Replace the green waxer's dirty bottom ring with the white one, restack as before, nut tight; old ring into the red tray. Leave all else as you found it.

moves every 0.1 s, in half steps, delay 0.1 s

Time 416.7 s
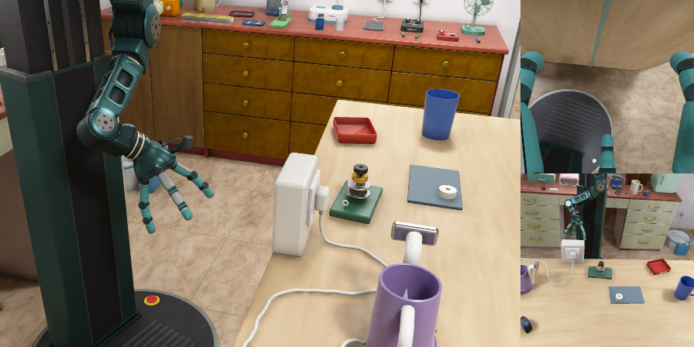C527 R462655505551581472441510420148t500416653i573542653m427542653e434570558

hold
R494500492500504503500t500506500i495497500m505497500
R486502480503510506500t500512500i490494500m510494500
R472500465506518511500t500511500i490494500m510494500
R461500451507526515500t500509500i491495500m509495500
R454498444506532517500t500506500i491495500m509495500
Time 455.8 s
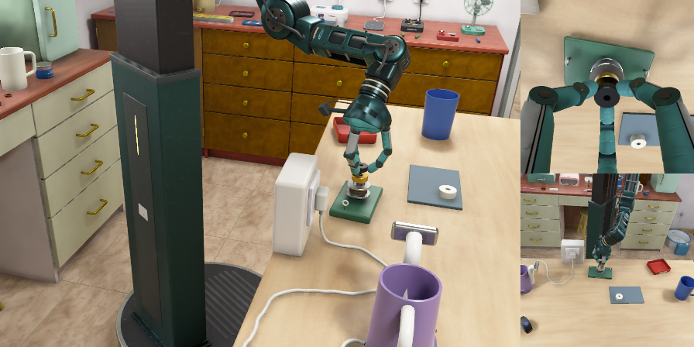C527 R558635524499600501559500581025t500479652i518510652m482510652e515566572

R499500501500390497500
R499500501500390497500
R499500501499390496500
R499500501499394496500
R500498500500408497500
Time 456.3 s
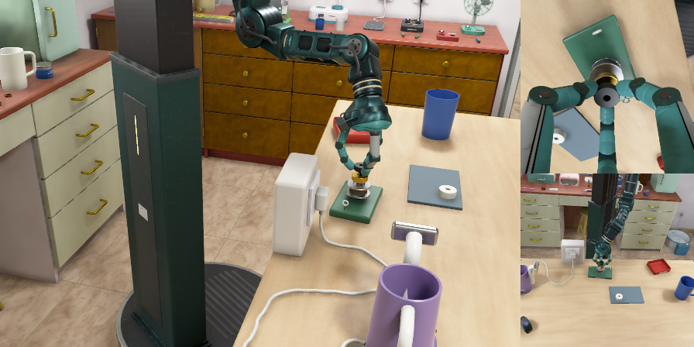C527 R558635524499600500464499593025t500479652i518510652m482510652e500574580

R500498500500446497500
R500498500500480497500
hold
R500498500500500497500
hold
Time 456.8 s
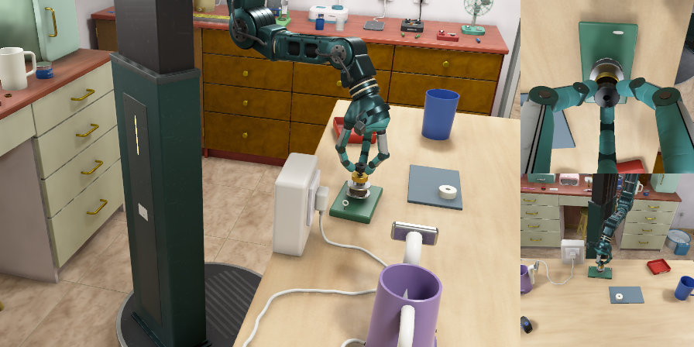C527 R558635524499600500435500576025t500479652i518510652m482510652e496575580

hold
R500496500
R500494500
R500494500
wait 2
R500498500t500506498i493495496m507496497
R500500500t500502499i498499499m502499499
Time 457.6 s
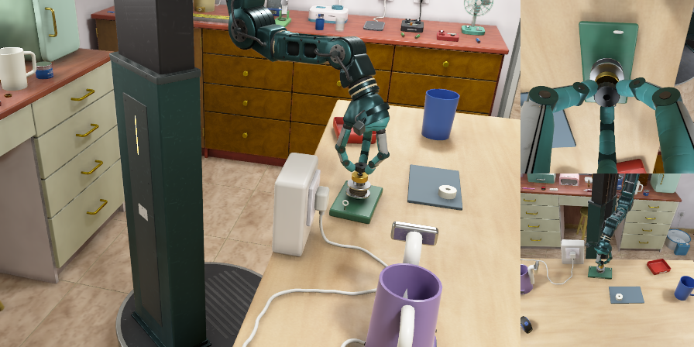C527 R558635524500600500435500576025t500479652i518510652m482510652e496575581

R500500500t500499500i501500500m499500500
R500500500500508500500t500498500i501501500m499501500
R499502501501540501500t500498500i501501500m499501500
R499502501501576501500t500497500i502501500m498501500
R500502500500598500500t500497500i502501500m498501500
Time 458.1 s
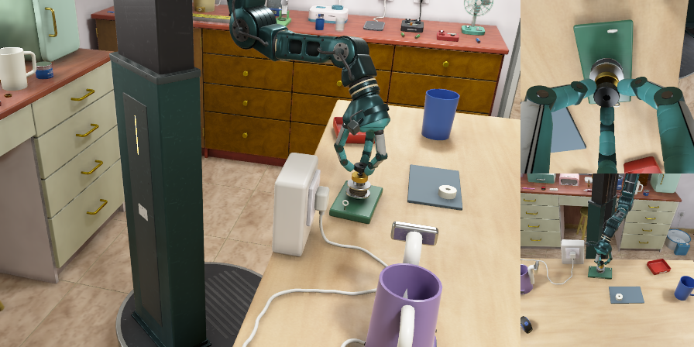C527 R557635524500600500451500587030t500476652i520511652m480511653e497575581

R503500500500608500500i503502500m498501500
R501500501500614500500t500499500m498501500
R501498499500614500500m498501500
R501500499500614500500
R501500499500614500500
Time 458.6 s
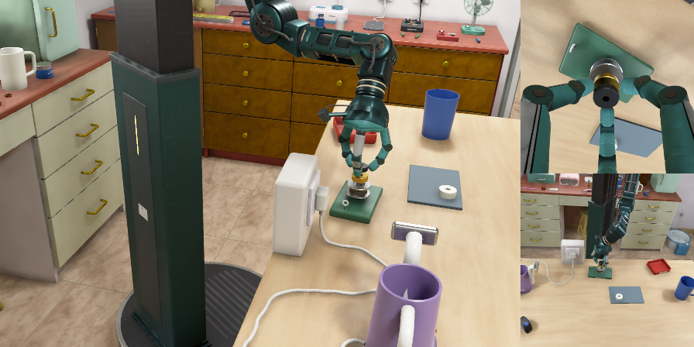C527 R557635524501600500546500589036t500474652i523513653m477513653e509570576

R500500500500614500500
R500498500501614501500
R500498500501612501500
R501498499500612500500i499499500m502499500
R499500499500614500500t500504500i496497500m505497500
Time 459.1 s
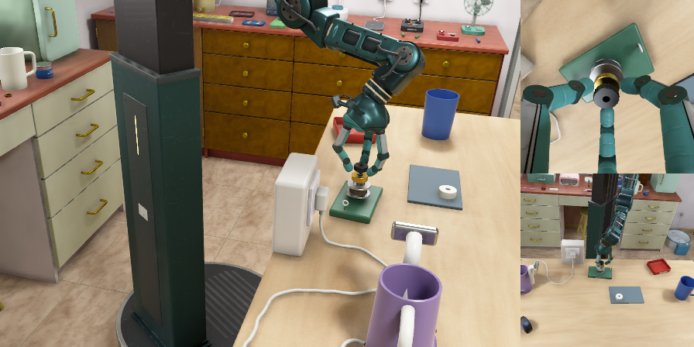C527 R558635524500600500600500505036t500474652i523513653m477513653e523558564

R499498499501612501500
R499498499501548501500t500504501i495497500m505497500
R499500499500458500500t500504500i495497500m501499499
R499502501500402500500t500501500i498499499m502499499
R499500504500388500500t500504498i494496497m506497497
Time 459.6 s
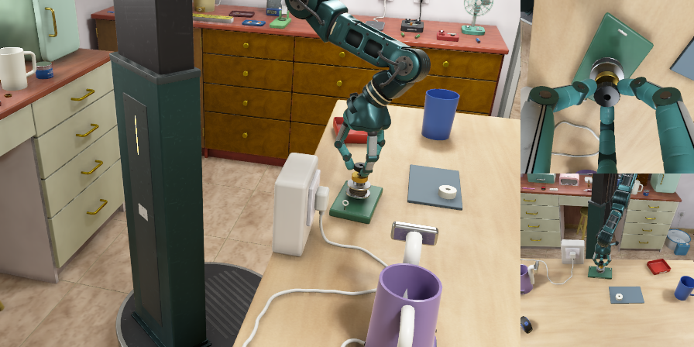C527 R558635524500600500596500473027t500478653i519511653m481511653e527551556

R500498503500386500500t500506496i490494494m510494495
R499500501500386500500t500508496i489494494m512493494
R500500500499386499500i490494495
R499498501499386499500
R499498501497386500500m511494495
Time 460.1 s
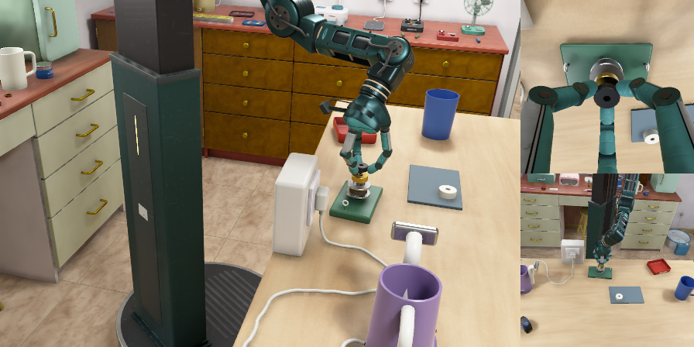C527 R558635524500600501572499570025t500479652i517510652m482510652e517565570

R499498501497386500500
R499498501500386500500
R500498500501386499500
R500498500500390497500
R499498501500396497500
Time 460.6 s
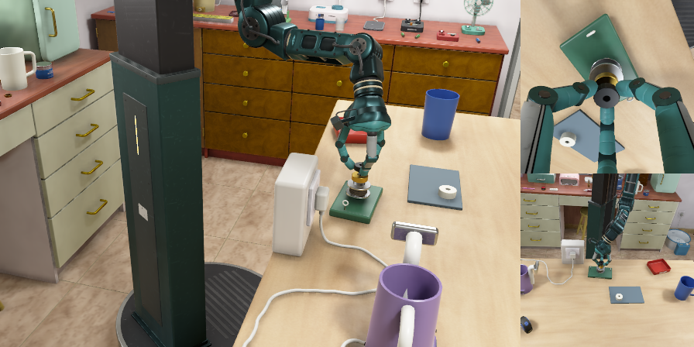C527 R558635524499600501476499597025t500479652i517510652m482510652e502573579

R500498500499420499500
R501498499499458499500
hold
R500498500t500505498i494496497m507495497
R500500500501500499500m507495497
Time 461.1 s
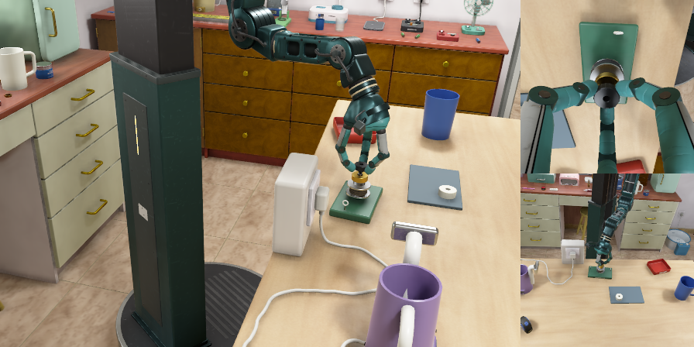C527 R558635524500600499435500576025t500479652i517510652m482510652e496575580

Rm507495497
Rm507495497
R500498500
R500496500
R500494500
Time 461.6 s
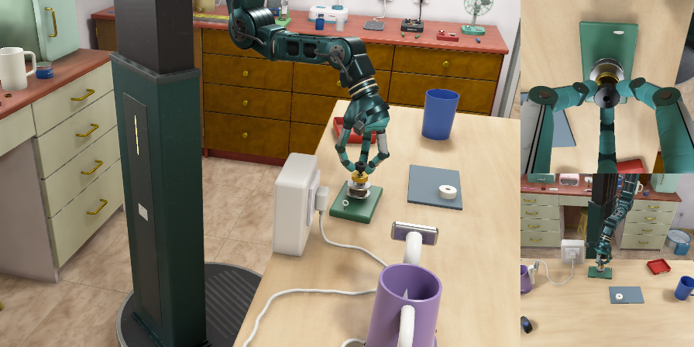C527 R558634524500600500435500576025t500479652i518510652m482510652e496575580

hold
hold
hold
R500490503
R503480506
R522482524
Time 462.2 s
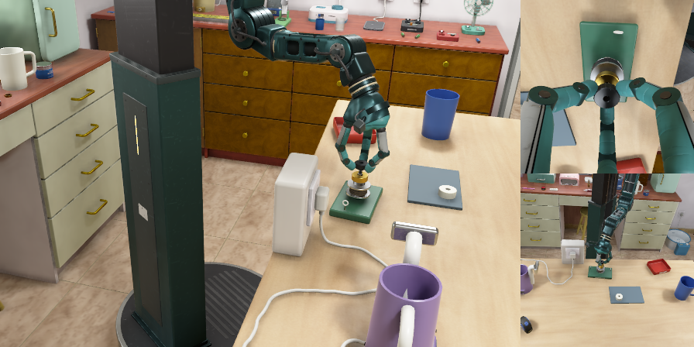C527 R558633524500600500435500576025t500479652i518510652m482510652e496575581

R543492544
R558510561
R565526568
R565538568
R559546563
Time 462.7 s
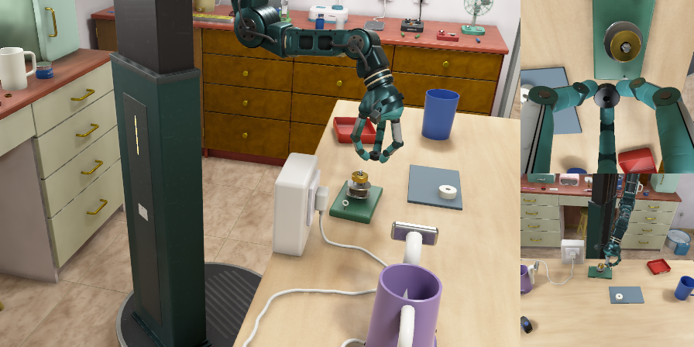C527 R569633536500600500435500576025t500479652i518510652m482510652e500574583

R550556554
R542560546t500506498i491495496m509494496
R527554529t500507497i490494495m510493495
R514542514m510493495
R503524506m510493495
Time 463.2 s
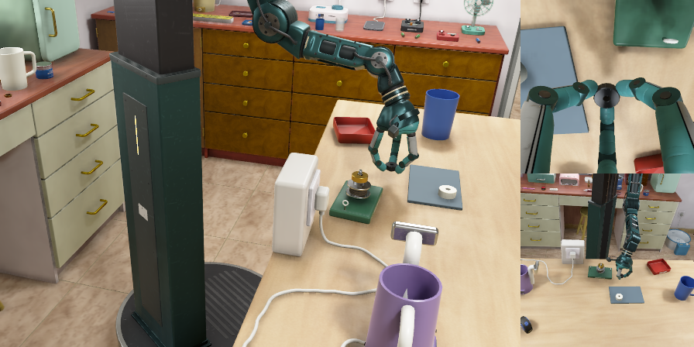C527 R581648549500600500435500576025t500479652i518510652m482510652e510571584

Rt500505498i494496497m507495497
Rm507495497
R499498499m507495497
R499502499m507495497
R500512497
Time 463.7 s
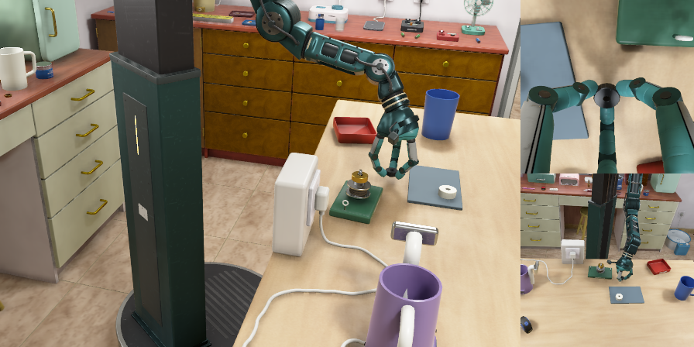C527 R582651549500600500435500576025t500479652i518510652m482510652e511570584

R500522497
R500524500
R500522500
R500512500
hold
